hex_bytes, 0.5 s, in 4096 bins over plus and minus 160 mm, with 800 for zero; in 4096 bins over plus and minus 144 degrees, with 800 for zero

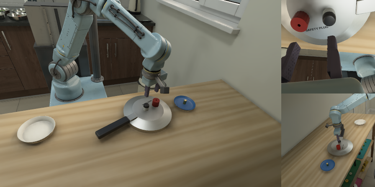R 70 389 488, -1 100 0, -75 0 -66, 48. Camera 509, 6 63 78, 99 -10 0

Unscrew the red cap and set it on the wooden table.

8716DA8A67FB8018A9555
